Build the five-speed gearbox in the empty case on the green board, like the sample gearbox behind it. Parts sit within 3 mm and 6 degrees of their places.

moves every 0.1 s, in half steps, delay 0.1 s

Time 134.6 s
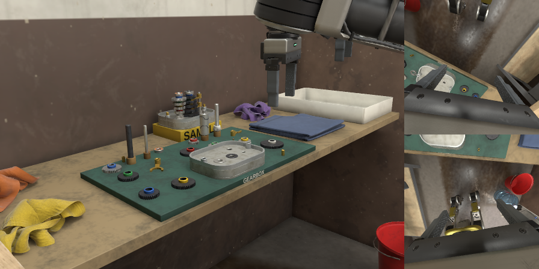C517 R588526494500600500548500588110e636484546 L541543451500600500452500412110e529494380

hold
B504500497
B514500490
B527500481
B540499472
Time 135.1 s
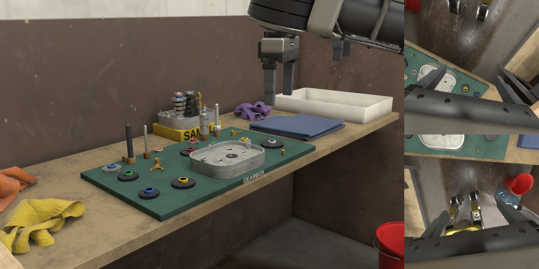C517 R587526496500600500549500587110e635484547 L539543454500600500451500413110e527494383

L497502503 B551498464
B559498458
B563498455
B564497455
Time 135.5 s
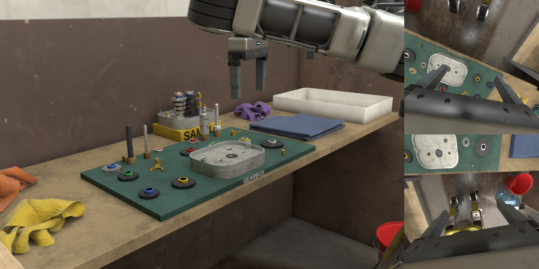C517 R577526510500600500557500582110e630484557 L526543474500600500443500418110e506494405

R502500501 B561497456
B556498459
B548498465
B538499473
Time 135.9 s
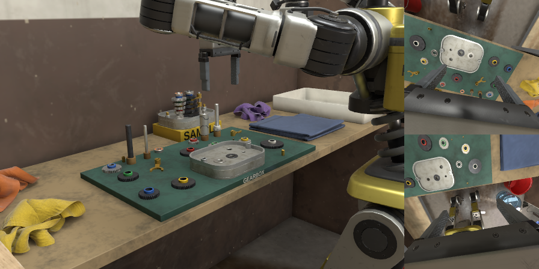C517 R566526534500600500568500573110e626484571 L510543505500600500432500427110e482494436

B525499482
B512500491
R501498496
hold
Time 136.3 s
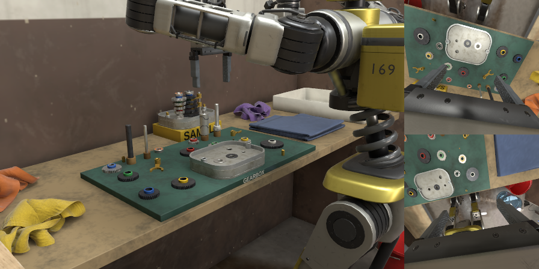C517 R563526543500600500572500570110e624484578 L505544516500600500428500430110e473494452

hold
hold
hold
hold
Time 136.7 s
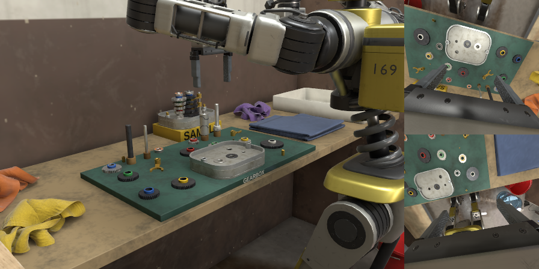C517 R563526542500600500572500570110e624484578 L506543515500600500428500430110e473494451

R515500510 L500500500500490500488
R536500522 L502500501500478500476
R563500537 L504500501500464500500
R580500548 L504502501500452500488
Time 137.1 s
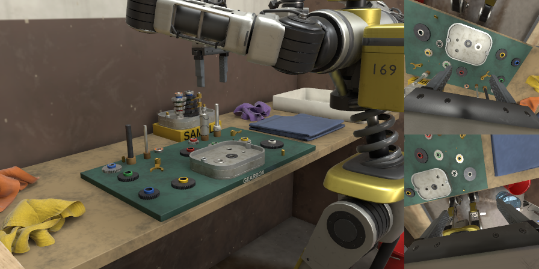C517 R568526545500600500572500570110e628486578 L506543515500600500436500423086e473494451

R589500553 L504504500500438500500
R585500552 L504506500500426500488
R567500543 L504508500500420500500e504490501
R549500529 L504512501500418500488e504484500
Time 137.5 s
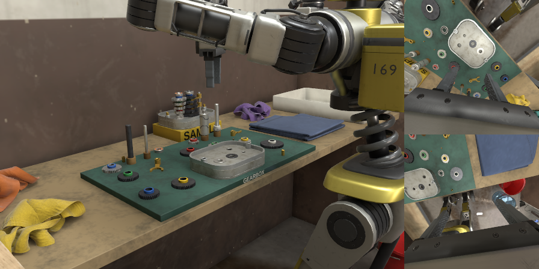C517 R586526556499600500572501570110e649495576 L507544515500600500479500402062e473493451

R524500516 L504514501500418500500
R509500505 L504516501500418500500
L504518501501418496500
L504522501505418493500
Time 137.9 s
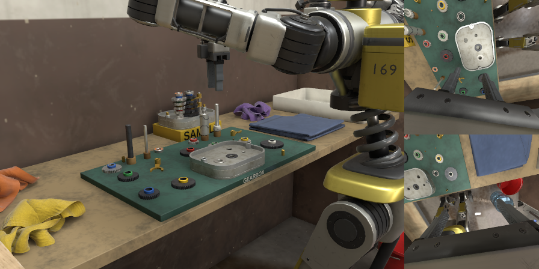C517 R590526559500600500572500570110e655499574 L507547516500600500531500405050e474491452

L506524502511420489500
L506524502514420486500
L506526502519422484500e488510459
L505528504525422486500
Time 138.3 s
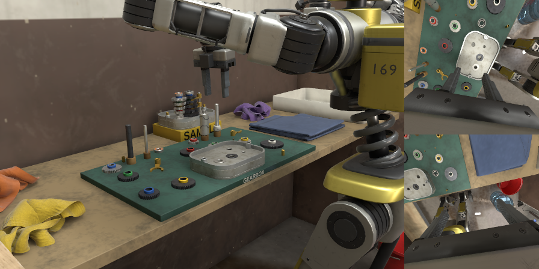C517 R590526559500600500572500570110e655499574 L509553516506599510583500444050e472493448

L504528506529424492500
L502528505530424494500
L500532504529424496500
L501534503528422500500
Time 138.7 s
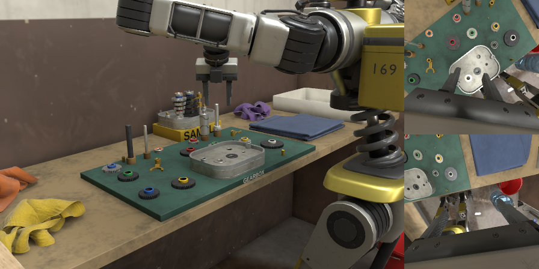C517 R590526558500600500572500570110e655499574 L509559517500594533600501497050e470495440

L501536503524424505500
L499536502519426505500
L497532501513436505500e512518564
L498528499507446505500e511510560
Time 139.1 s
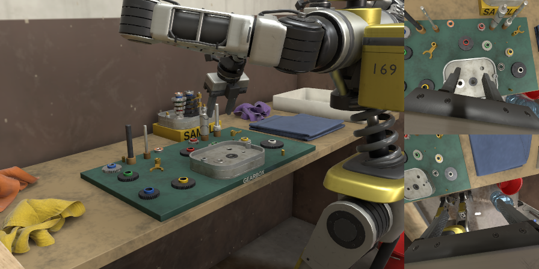C517 R590526559500600500572500570110e655499574 L509567517477588542587500549050e470500446

L500520500503462503500
L500512500502474501500
L500506500
L500504500500496500500
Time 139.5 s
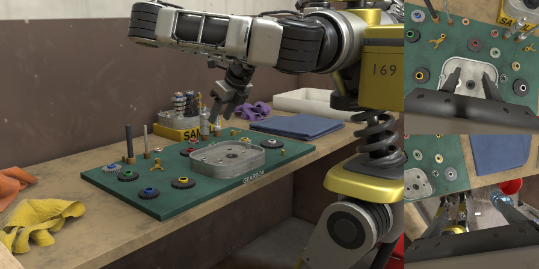C517 R590526559500600500572500570110e655499574 L509570517466587536572500569050e473502456

hold
hold
hold
L518506505500500500480
L541512511
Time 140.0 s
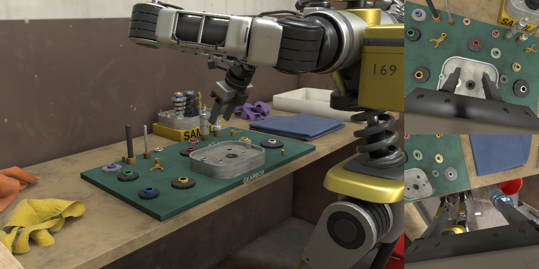C517 R590526558500600500572500570110e655499574 L509571517465587536572500569050e473502456

L565520520
L582524527
L594528529e557526597
Re503494497 L597530531e571526595
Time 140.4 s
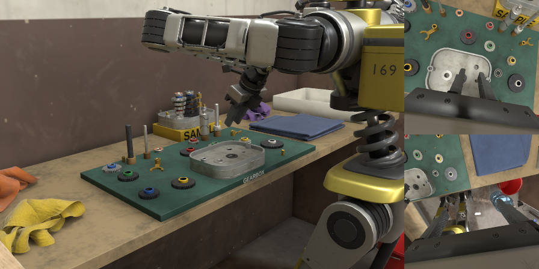C517 R590526558500600500572500570110e655499574 L519574520465587536572500569030e479506470

L599532531e577530589
L597532531
L596536528
L590538528
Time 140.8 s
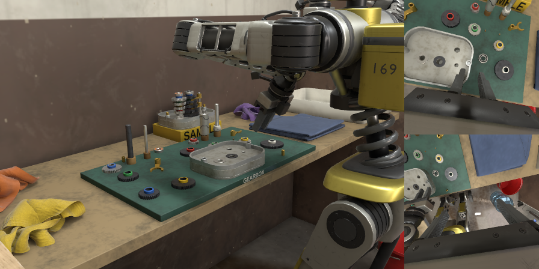C517 R590526558500600500572500570110e656498574 L542581528465586536572500570030e495513489

L572538523
L552536515501500498500
L527526508
L509516504
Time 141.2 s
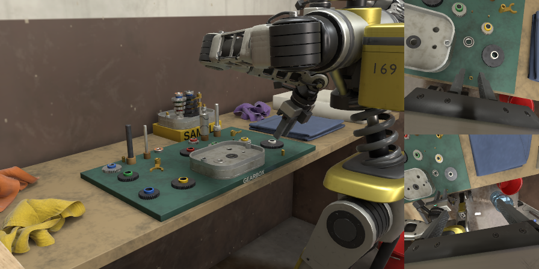C517 R590526559500600500572500570110e656498574 L558589532465587536572500570030e510521498

hold
L500502500
hold
hold
L498514499
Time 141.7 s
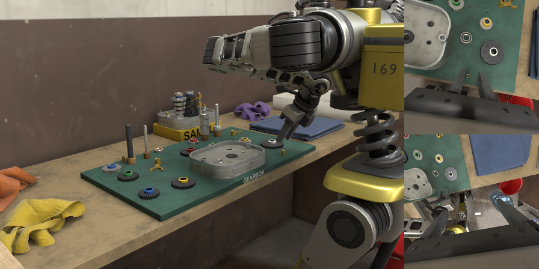C517 R590526558500600500572500570110e656498574 L559591533466587536572500570030e511522498

L497528497
L497536497
L497538497
L498530499
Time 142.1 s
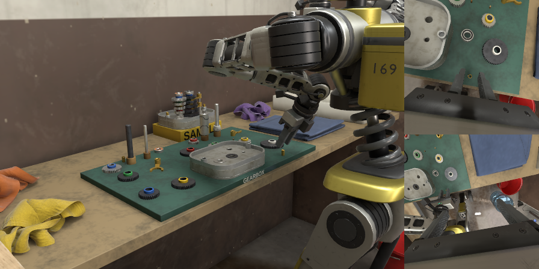C517 R590526558500600500572500570110e656498574 L559596532465587536572500570030e511524498

L500518500
hold
hold
hold
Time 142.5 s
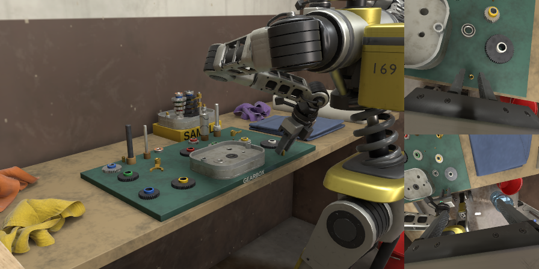C517 R590526558500600500572500570110e656498574 L559600532465587536572500570030e512527498

hold
L500500500500500500470
hold
hold
hold
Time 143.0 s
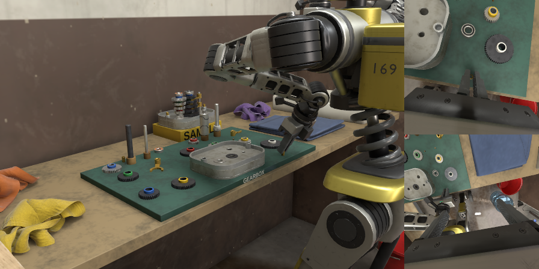C517 R590526558500600500572500570110e656498574 L559600532466587536572500570009e512527498

L500498500
L500486500
L496470500
L478456500e476464495
L460450500
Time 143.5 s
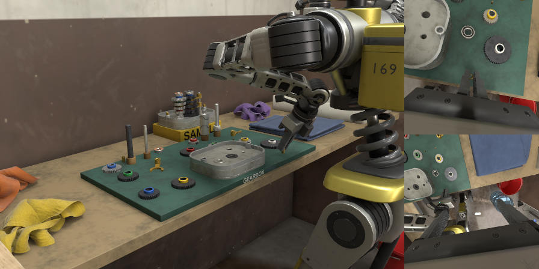C517 R590526558500600500572500570110e656498574 L559597532466587536572499569009e511525498

L438450500
L421456500
L413466499
L417476498
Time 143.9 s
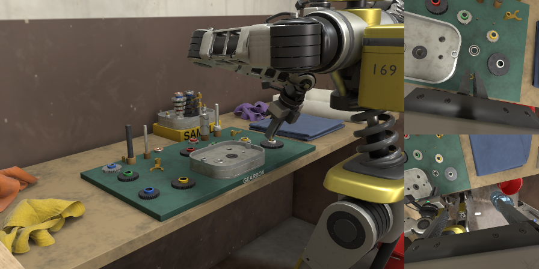C517 R590526558500600500572500570110e656498574 L546587532466587536572500570009e500516493

L434494499
L455510500
R500500500 L478514500
L493510502
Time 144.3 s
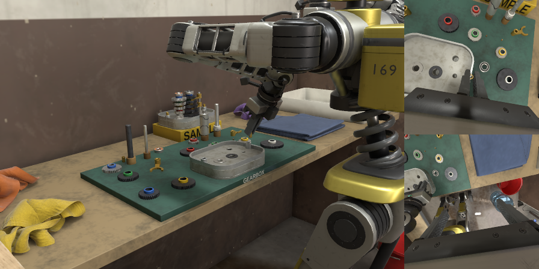C517 R590526558500600500572500570110e656498574 L532585532466587536572499569009e489513484

L498506499
hold
hold
hold
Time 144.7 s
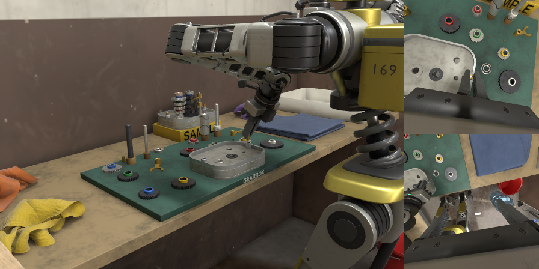C517 R590526558500600500572500570110e656498574 L531587532466587536572500570009e489514483

L502506501
L504514501
L502518501
L500518500
L500512500
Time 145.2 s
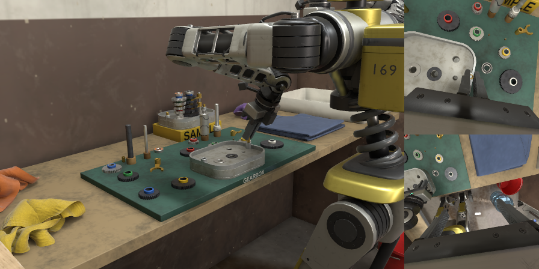C517 R590526558500600500572500570110e656498574 L532589532465587536572500570009e489515484

hold
hold
L500506500498500499500
L500504500498500499510
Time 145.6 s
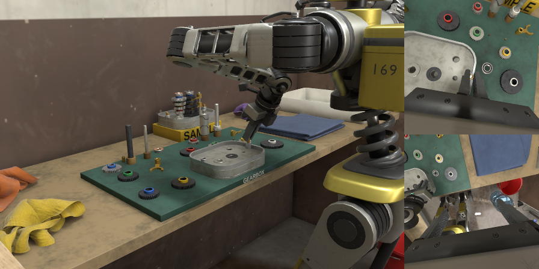C517 R590526558500600500572500570110e656498574 L532589532465586537572500570009e490516484

L500502500
L500498500498500499500
L500492500489500489500
L500488500480500480500e486484486
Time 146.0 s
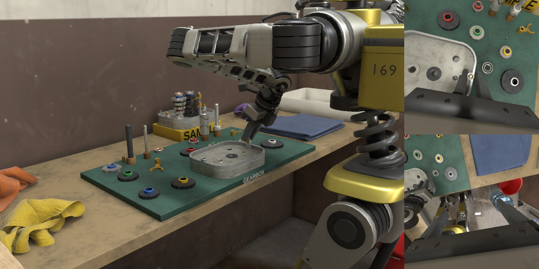C517 R590526558500600500572500570110e656498574 L532589532466587535572500570019e490516484

L501486498475498476500
L503486497475500476500
L501492496475500476500
L501500496475500476500
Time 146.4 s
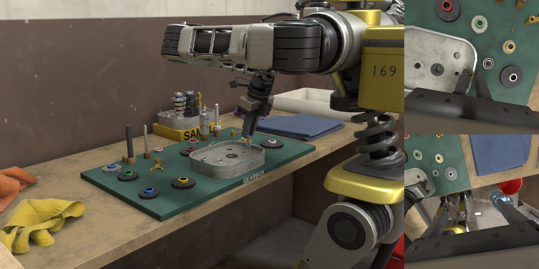C517 R590526558500600500572500570110e656498574 L532586532482597518572500570019e486513481

L501502496473500475500
L503502497477500476500
L503500499487500484500
hold
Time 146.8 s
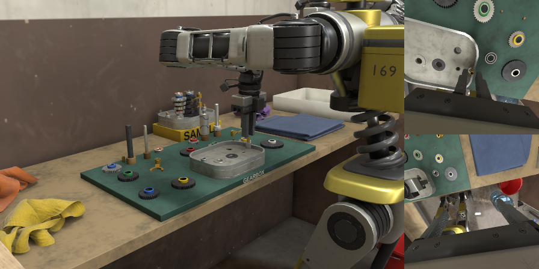C517 R590526558500600500572500570110e656498574 L532587531499600501572500570019e485516479

hold
L500500500500500500481
hold
hold
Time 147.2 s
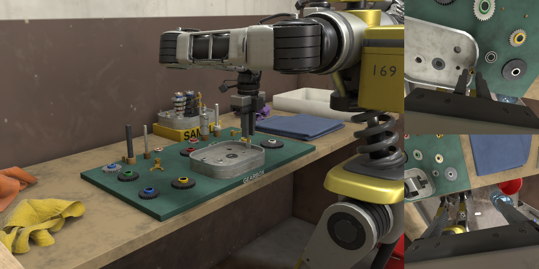C517 R590526558500600500572500570110e656498574 L533587531500600500572500570004e485517479

hold
L500502500
L500508500
L499516497
L499522497
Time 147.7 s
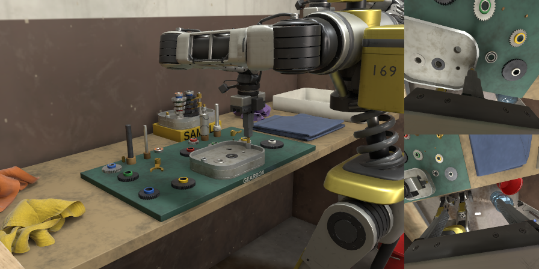C517 R590526558500600500572500570110e656498574 L533587531500600500572500570000e485517479

L497526497
L497536497497500501500
L495540496
L499502502500500500510
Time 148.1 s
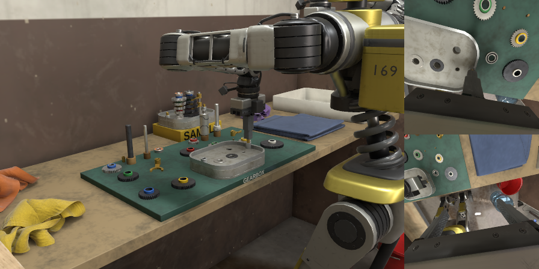C517 R591526558500600500572500570110e656498574 L533589531500600501572499570000e485518479

L499502502500500500505
hold
hold
hold
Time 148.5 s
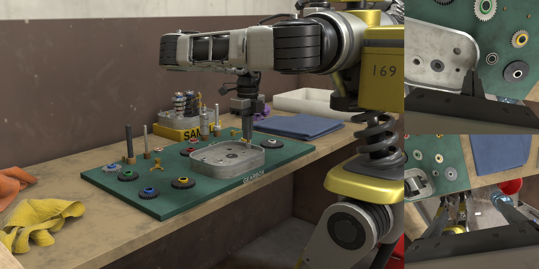C517 R590526558500600500572500570110e656498574 L532589531500600501572500570000e485518479

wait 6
L503508499
L503512499
L503518499498500499500
L501522498
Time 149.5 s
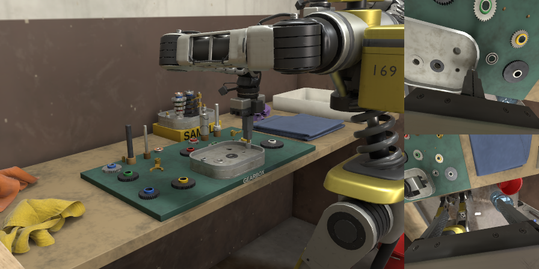C517 R590526558500600500572500570110e656498574 L532589531500600501572499570000e485518479

L501524498
L501526498
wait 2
L503516499
L503506499
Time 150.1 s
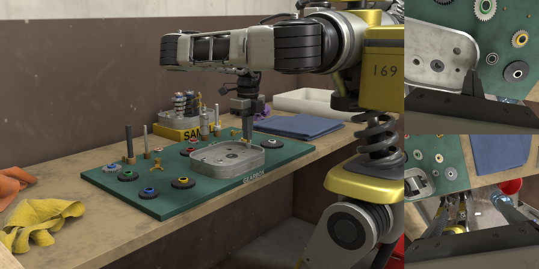C517 R591526558500600500572500570110e656498574 L532589531500600501572500570000e485518479

L496490499
L485474499502500501533
L456460498507500505500
L429460496513500511500
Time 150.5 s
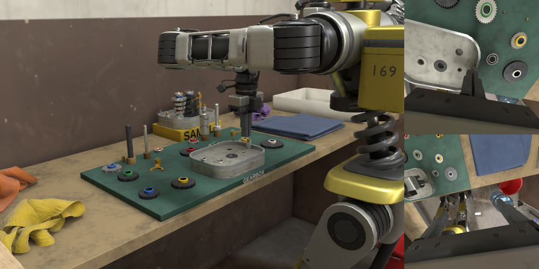C517 R590526559500600500572500570110e656498574 L531587531500600500572500570002e484517478

L410464494519500518500
L404468493521500523500
L403472495525500524500
L405474496527500525500
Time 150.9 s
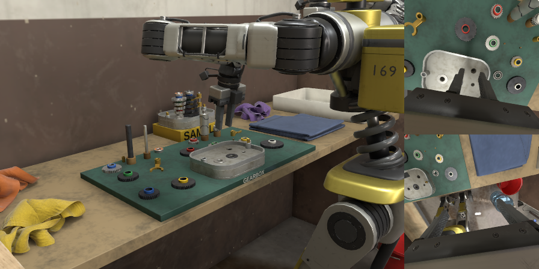C517 R590526558500600500572500570110e656498574 L511578530486598515572500570033e477511467

L404476493524500526500
L402476493523500524500e478484434
L400478492519500518500e483486433
L400478492514500514500
